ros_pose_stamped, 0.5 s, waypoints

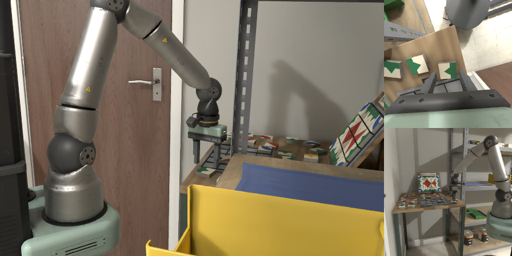R 443 -34 38, 1 0 -100, -43 90 0, 56. Base. Camera -231 -885 443, 56 78 -27, 82 -58 3
pose: {position: {x: 0.4432, y: -0.0341, z: 0.0376}, orientation: {x: -0.220, y: 0.975, z: -0.002, w: 0.004}}
gripper: {position: 0.0560}
base: {forward: 0.0000, left: 0.0000, turn_left: 0.000}

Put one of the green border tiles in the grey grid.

pose: {position: {x: 0.4428, y: -0.0346, z: 0.0128}, orientation: {x: -0.221, y: 0.975, z: -0.002, w: 0.002}}
base: {forward: -0.0001, left: 0.0001, turn_left: 0.000}
